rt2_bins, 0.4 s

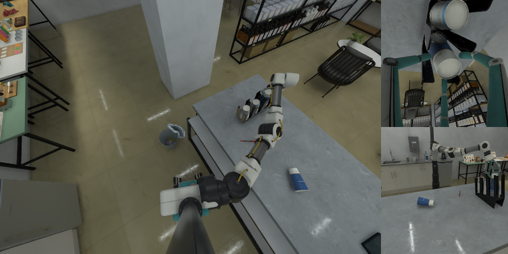R 669 -784 1205, 39 -22 -89, 91 21 35, 74, tips 0 -41 199, 39 22 200, -39 22 200. Base. Head -9 63. Camera 38 -23 2040, 45 -6 -89, -15 -99 -1

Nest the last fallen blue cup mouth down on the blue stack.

0 126 133 146 128 128 128 151 128 128 128 128 128 128 128 128 128 128 128 128 128 128
